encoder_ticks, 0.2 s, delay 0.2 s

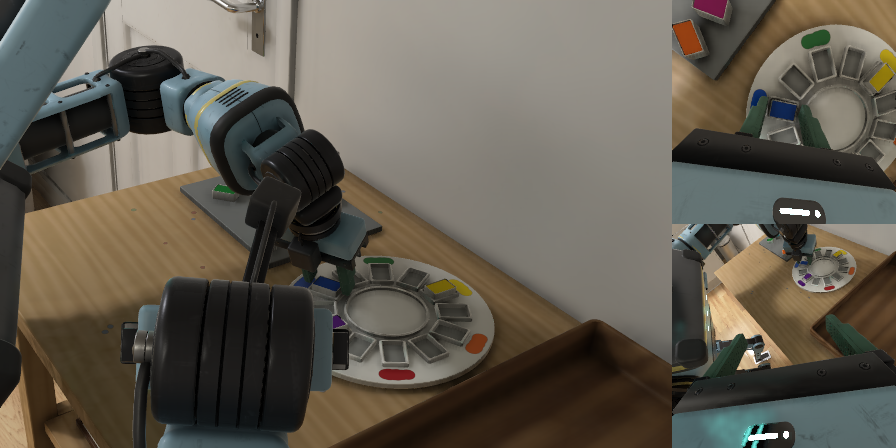R joints 105 56 -16 122 -57 90 -4, 388 -204 1088, 14 79 -60, 98 -19 -2, 110. L joints 134 34 -92 102 -105 101 114, 577 202 854, 28 30 -91, 74 -67 0, 44. Torso joints 262. Base. Camera 304 -690 1474, 26 83 -50, 96 -26 6
3245,2685,1871,3435,1401,3077,2008,110,3569,2435,998,3213,851,3195,3341,44,262,0,0,2048

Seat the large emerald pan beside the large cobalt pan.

3246,2684,1871,3435,1400,3077,2009,110,3592,2461,1014,3224,872,3218,3325,44,262,0,0,2048
